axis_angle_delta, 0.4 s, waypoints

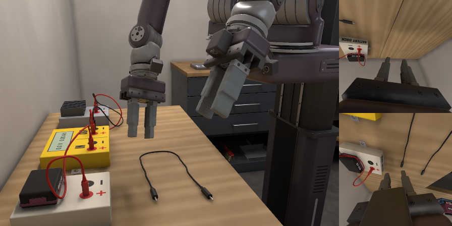R 403 185 975, 13 44 -89, -92 -28 -28, 31. L 312 392 1087, 50 40 -76, -26 91 31, 31. Base. Camera 467 794 1215, -20 -93 -30, -98 21 0

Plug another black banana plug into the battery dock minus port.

right position: -1.4 5.7 -5.5; rotation: 0.62 0.69 -0.37 27.8
left position: 0.0 0.0 0.0
base: 0.0 0.0 0.0
